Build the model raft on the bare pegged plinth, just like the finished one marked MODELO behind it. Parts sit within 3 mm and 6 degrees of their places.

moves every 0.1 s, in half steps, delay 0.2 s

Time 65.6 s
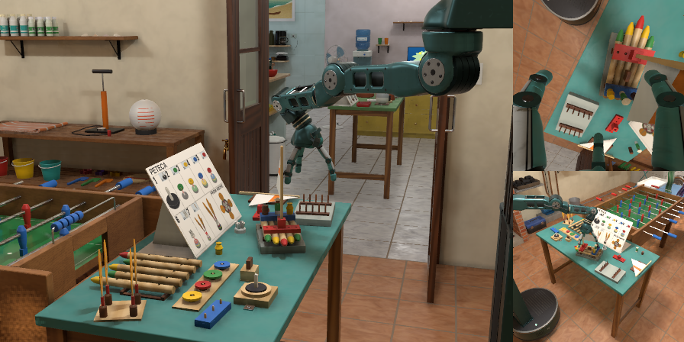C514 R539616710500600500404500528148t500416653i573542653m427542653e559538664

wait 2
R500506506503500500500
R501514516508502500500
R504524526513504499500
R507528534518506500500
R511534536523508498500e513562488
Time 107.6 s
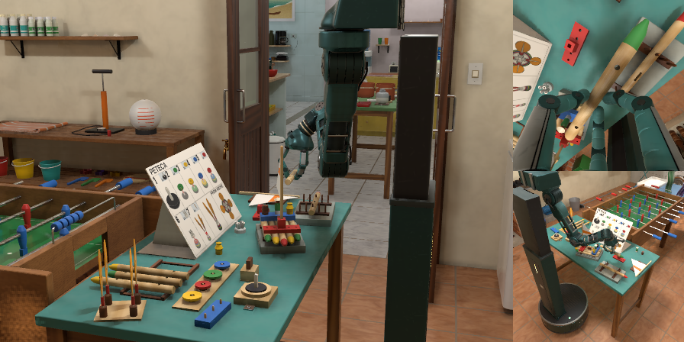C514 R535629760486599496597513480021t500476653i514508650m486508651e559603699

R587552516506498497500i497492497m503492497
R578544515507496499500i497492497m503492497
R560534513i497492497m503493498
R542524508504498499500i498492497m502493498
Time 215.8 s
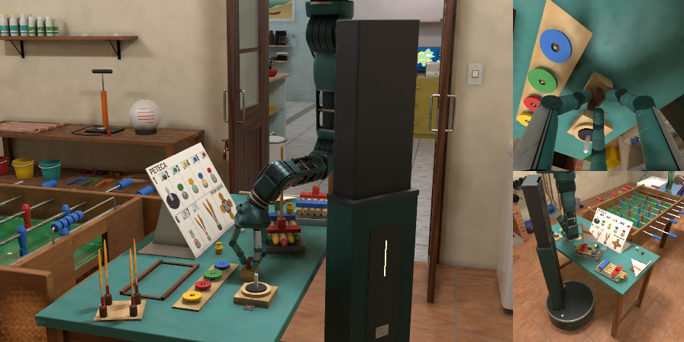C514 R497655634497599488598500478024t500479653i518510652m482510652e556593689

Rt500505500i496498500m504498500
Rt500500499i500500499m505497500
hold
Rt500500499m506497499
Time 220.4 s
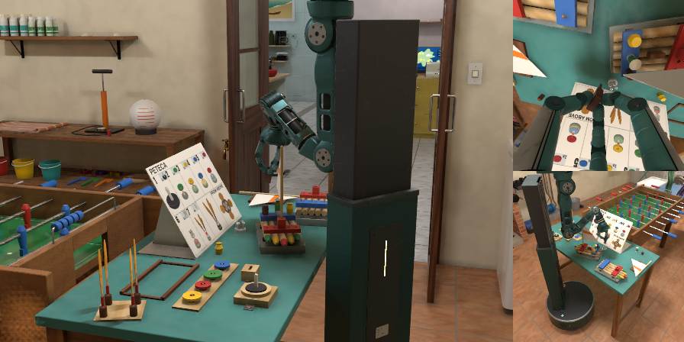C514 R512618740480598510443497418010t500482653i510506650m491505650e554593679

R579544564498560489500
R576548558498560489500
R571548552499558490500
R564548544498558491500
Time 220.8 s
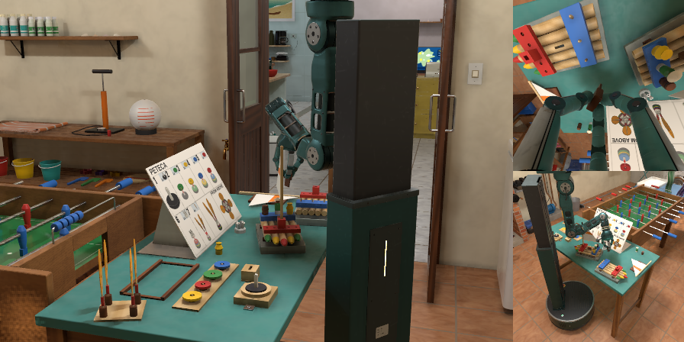C514 R528626754492599514414500449010t500482653i510506650m491505650e549593685

R559544538498558491500t500512495i493495496m507496497
R549538534499554493500
R541532528499548493500
R530522519497538494500
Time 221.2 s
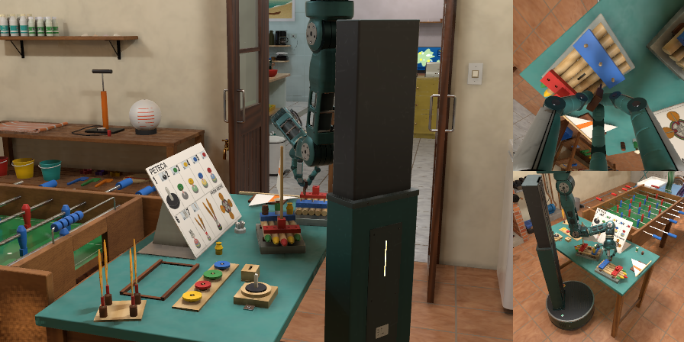C514 R542636764503599513401504488010t500482653i510506650m491505651e546593694

R522514512499528496500i494495496
R511508506i494495496
Ri494495497
R499500499500500500500i494495497
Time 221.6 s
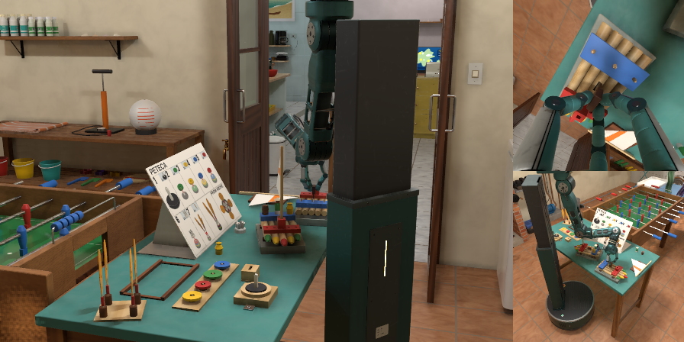C514 R549641768509599510401508515010t500482653i509505650m491505651e545591703

Ri495495497
Ri494496496m507496495
hold
hold
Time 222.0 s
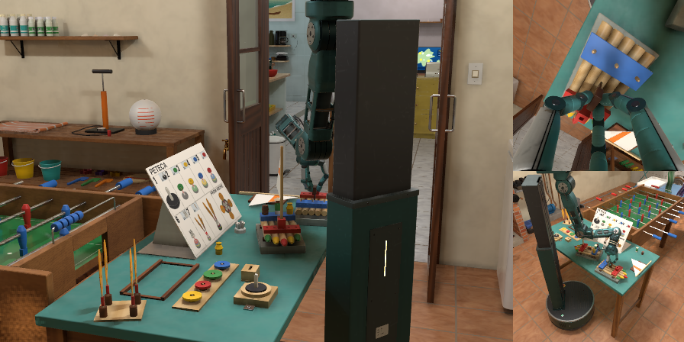C514 R549642769510599510402508519010t500482653i509505651m491505651e545591703

hold
R500502500
R499506501500502500500
R499510501
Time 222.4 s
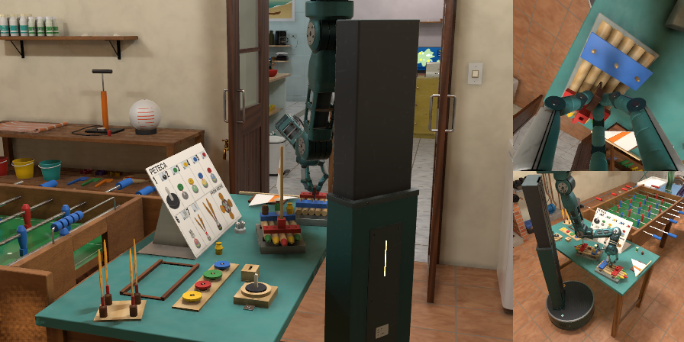C514 R549642769510599510402508518009t500481653i509505650m491505650e545591703

R499512501499502499500
R500512500
R500510500
R500510500
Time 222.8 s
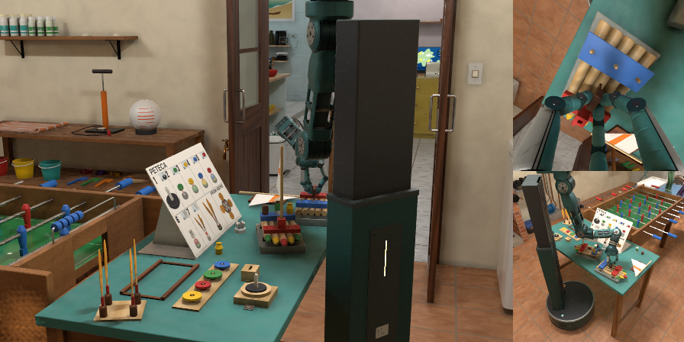C514 R549644769511599509402509520009t500481653i509505650m491505650e544591704

R500510500
R500510500
R500510500
R500510500
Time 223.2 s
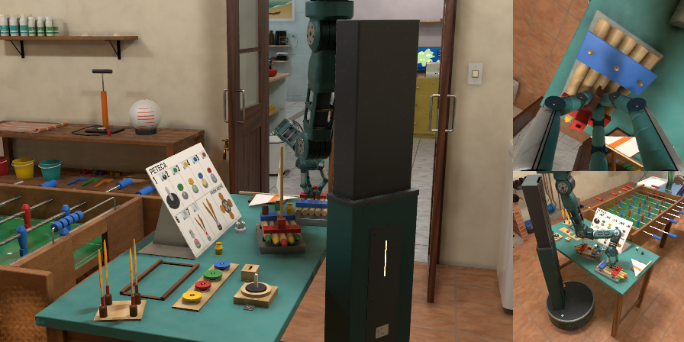C514 R549646769511599509402509520009t500481653i509505650m491505650e544590704

R500510500
R500510500
R500510500
R500508500
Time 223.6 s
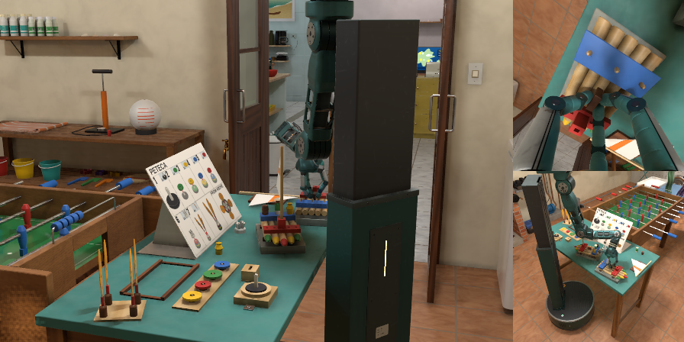C514 R549648769511599509402509520009t500481653i509505650m491505650e544590704

hold
Rm506496497
hold
R500500500
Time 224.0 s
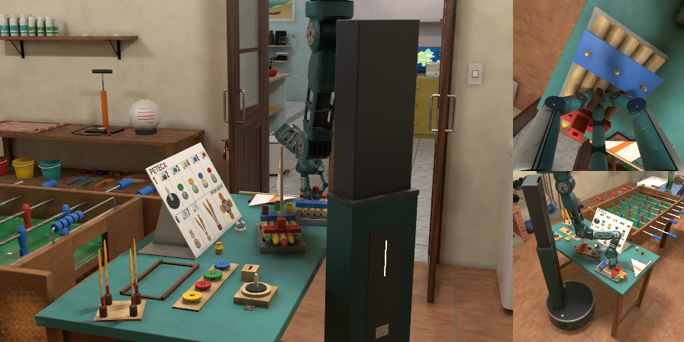C514 R549649769511599509402509520009t500481653i509505650m491505650e544590704

Rt500506497i497498498m503498498
Rt500500499i499500500m500500499
R503500500t500499500i501501500m499501500
Rt500499500i502501500m498501500
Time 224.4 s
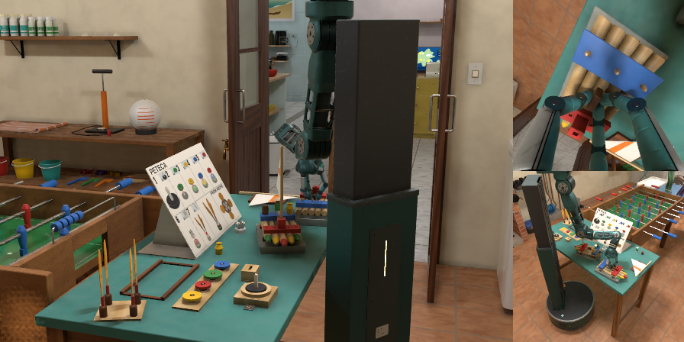C514 R549649769511599509402509520010t500481653i509505650m491505650e544590704

Rt500499500i503501500m498501500
Rt500498499i503502500m497502500
Rt500493499i510506501m490506501
Rt500495499i510506502m490506502
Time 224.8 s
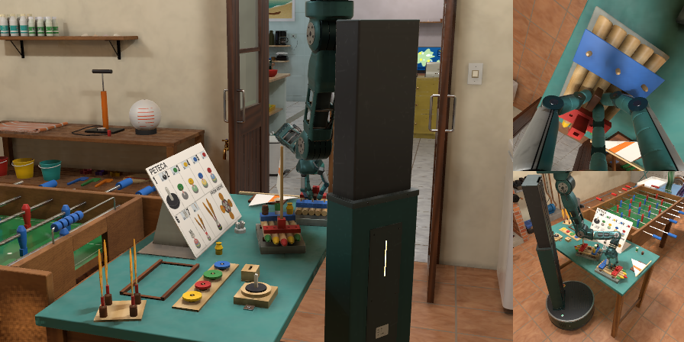C514 R550649769511599509402509520014t500478654i511506650m490506650e544590704

Rt500498500
Rt500501500
Rm498501501
Ri502501501
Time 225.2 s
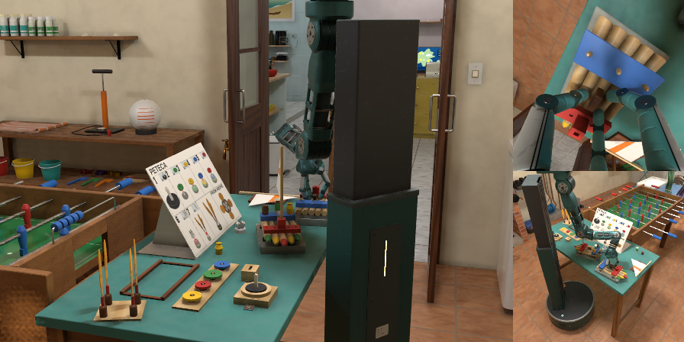C514 R550649769511599509402509520031t500474653i520511652m480512652e544590704

R501500499i503501501
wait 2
R501502499i502501501
Ri502501501
Ri502501501
R501490499
R501470499501498501500
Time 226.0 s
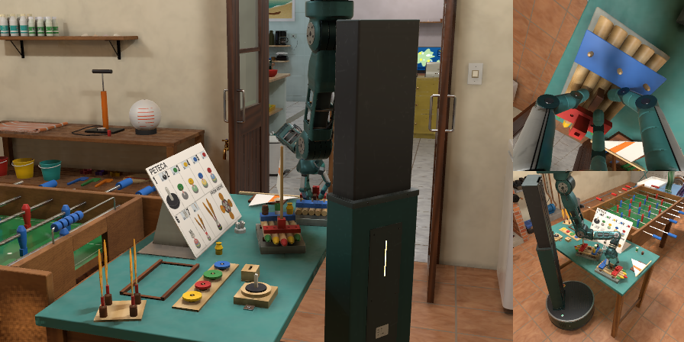C514 R550649769511599509402509520033t500475653i522512653m479512653e545590704

R494454497503486503500
R486444488505468506500i499500500
R474440480508454509500i499499499
R460436471511446509500
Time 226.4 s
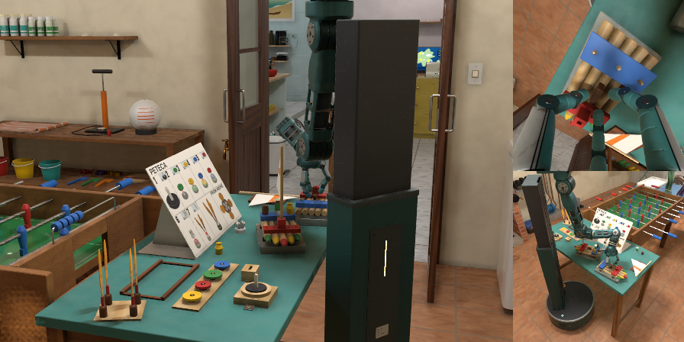C514 R549643768509599511401507513034t500475653i523513653m479512653e545591702

R444436462511444509500
R430438452511444509500
R421444448511448509500
R415452442511452509500
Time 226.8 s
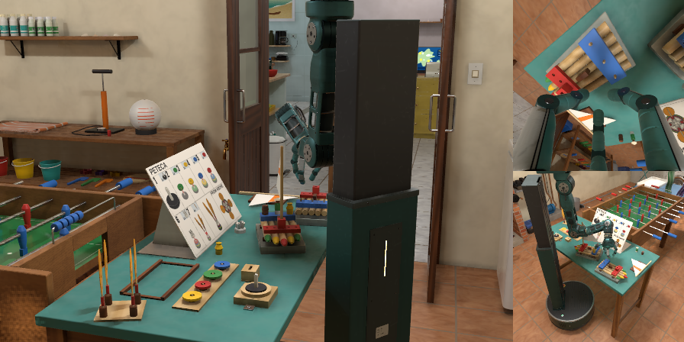C514 R540629762496598519403501475033t500475653i522512652m479512653e548593690

R414458435508454509500
R414464429507456507500
R416468425507456507500
R419472422507454507500
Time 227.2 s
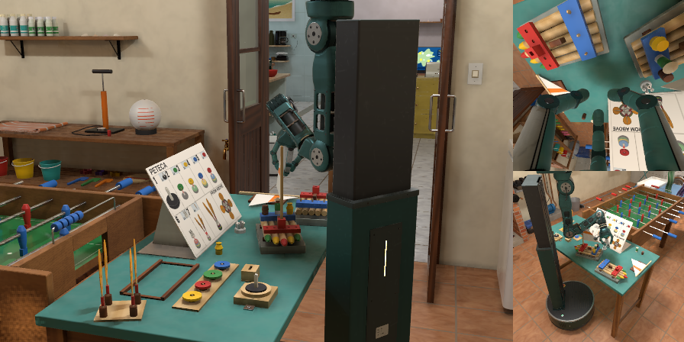C514 R522619749484596522417499444033t500475653i522512652m479512653e552593680

R421476418507454505500
R421478418508452500500
R422482417511450498500
R428490408513448496500
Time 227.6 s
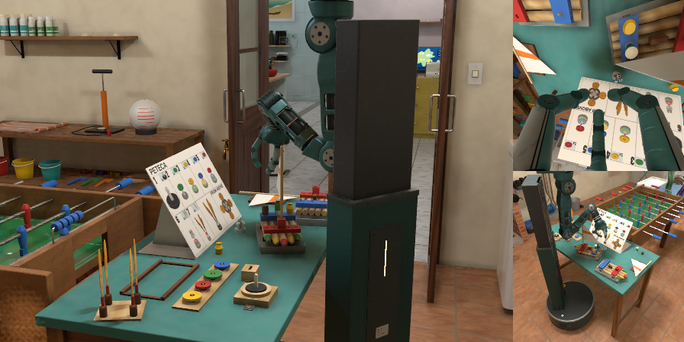C514 R506613732474594521440502420033t500475653i522512652m479512653e559593677

R437500400513448494500
R444512399513448491500
R447530402511452488500
R447548408508458485500
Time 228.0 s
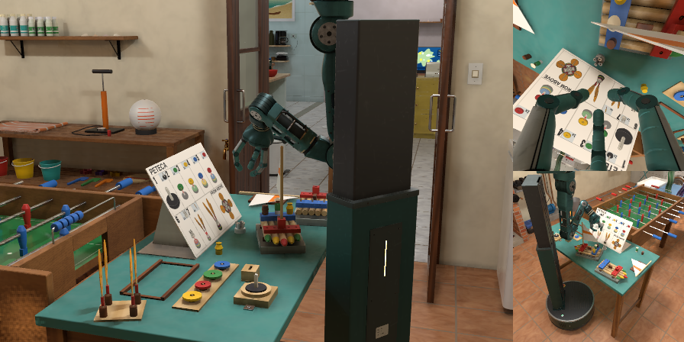C514 R492611712471593521473513405033t500475653i522512652m479512653e561593681

R448566418502464482500
R450580429498470477500
R455592438494472476500
R460596447490474474500
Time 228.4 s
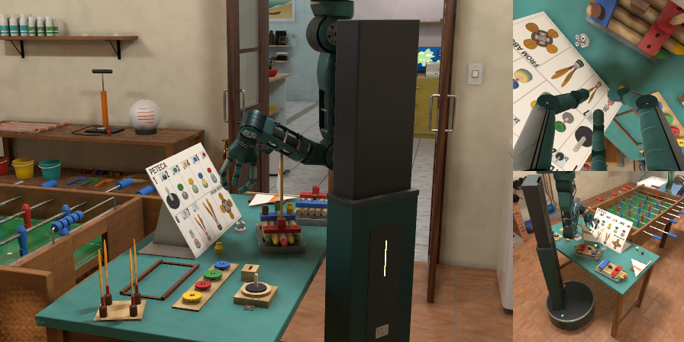C514 R483620696475595519500520402033t500475653i522512652m479512653e557593684

R465596456486476475500
R469592463481478479500
R476580470482482484500
R483560478485486489500
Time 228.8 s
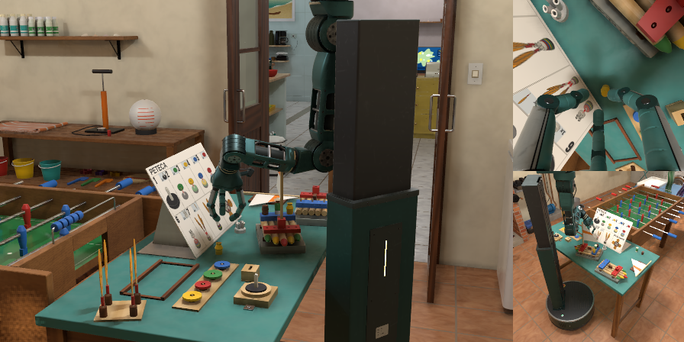C514 R475642683492599509524511403033t500475653i522512652m479512653e547593681

R489536485489490494500
hold
R499502499
hold
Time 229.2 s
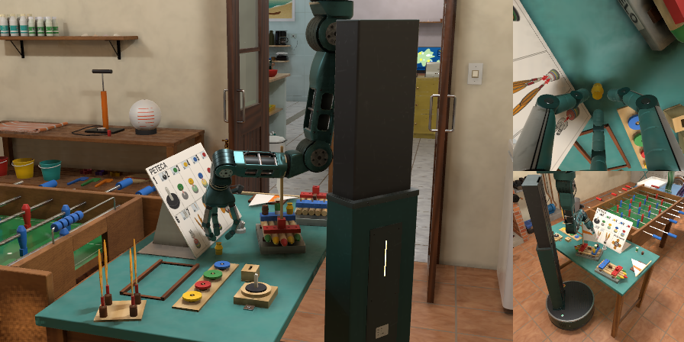C514 R472653679500600500533500406033t500475653i522512652m479512653e542593680

hold
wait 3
R499516501
R497532503501500499500
R497540503
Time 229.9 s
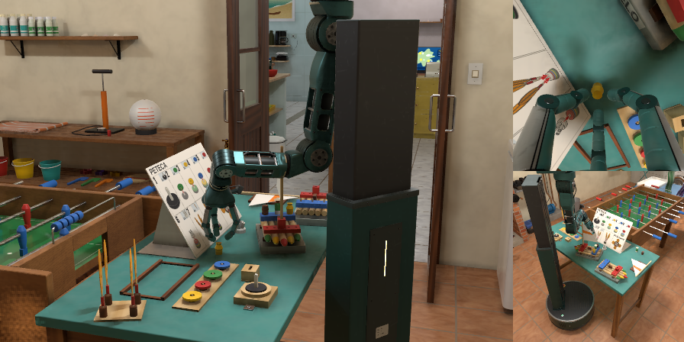C514 R472653679500600499533500406033t500475653i522512652m479512653e542593680

R499536501
R500534500
R500528500
R500516500
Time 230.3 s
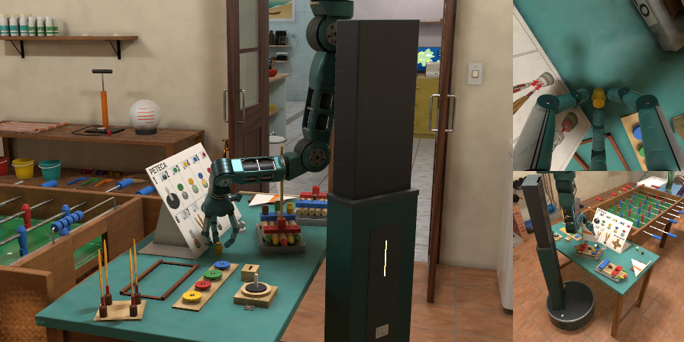C514 R471660679500600500533500406033t500475653i522512652m479512653e540593679

hold
hold
hold
hold
hold
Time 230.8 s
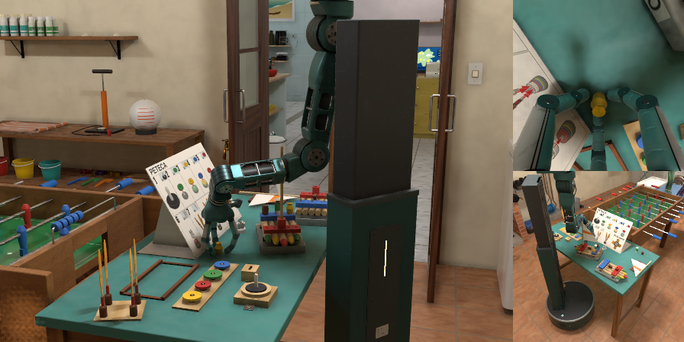C514 R471664679500600500533500406033t500475653i522512652m479512653e539593679

hold
Rt500506500i496498500m505497500
hold
Rt500506500i496498500
Rt500506500i496498500m505497500
Rt500506500i496498500m505497500
Rt500506500i496498500m505497500
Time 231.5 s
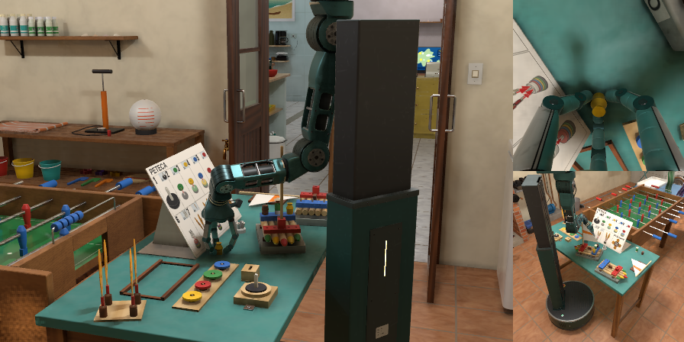C514 R471664679500600500533500406024t500480653i518511652m483510653e539593679

Rt500502499i499499499m502499499
Rt500504497i495497497m506497496
Rt500508496i491495495m510494494
Rt500509495i489493494m512493493
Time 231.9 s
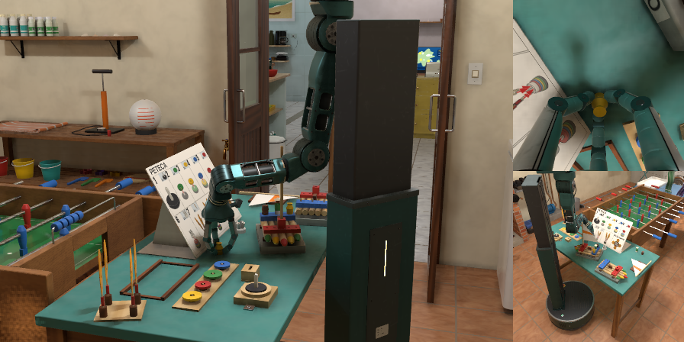C514 R471664679500600500533500406018t500484653i516510653m486508653e539593679

Rt500509496m511494494
hold
hold
R500482500i490494495
R500460500
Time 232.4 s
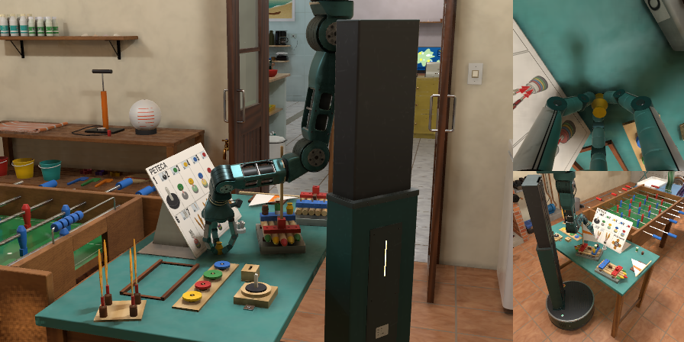C514 R471664679500600500533500406015t500485652i515509652m486508652e539593679

R500446500
R501448499
R500466500
R500486500
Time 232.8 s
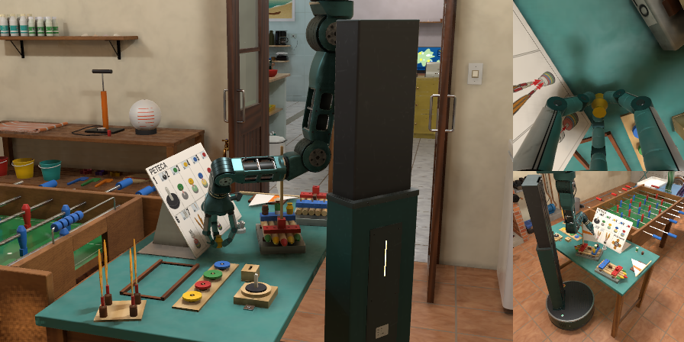C514 R471657679500600500533500406015t500485652i515509652m487508652e541593680

hold
hold
R508486509507498502500
R519468518514496506500
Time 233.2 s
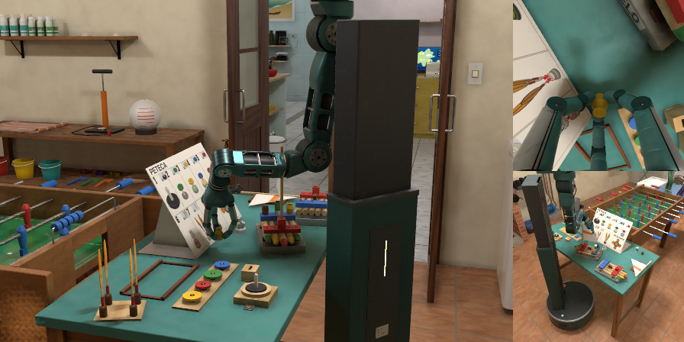C514 R472653679500600500533500406015t500485652i515509652m487508652e541593680

R531448531519494510500
R542434540522492512500
R547422549522492512500
R550418555519492512500
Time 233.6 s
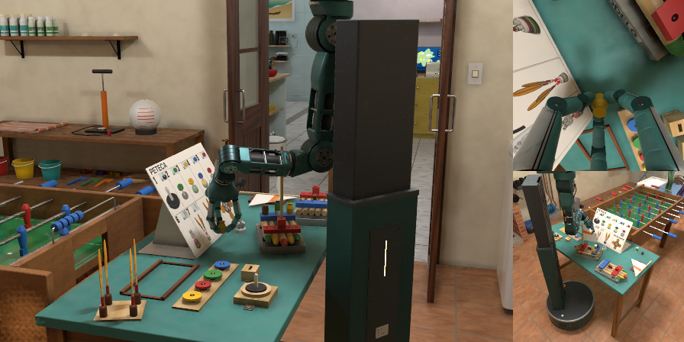C514 R475647683496600508535509407015t500485652i515509652m487508652e546593681

R551418562514492512500
R550422568508492512500
R548430578501494507500
R548442586497500503500
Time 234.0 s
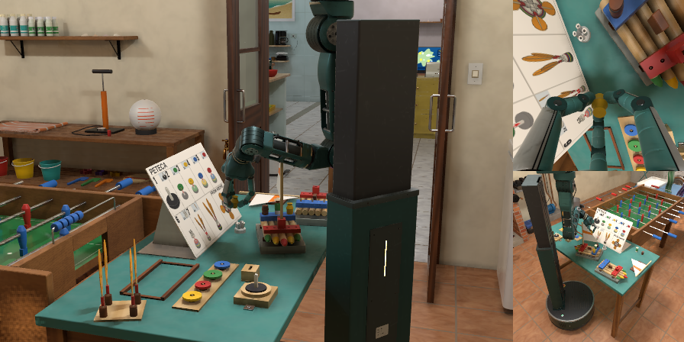C514 R484630694486597520539524411015t500485652i515509652m487508652e561593685

R549458593496510496500
R553474595496520490500
R559490592495526486500
R566504591494530481500
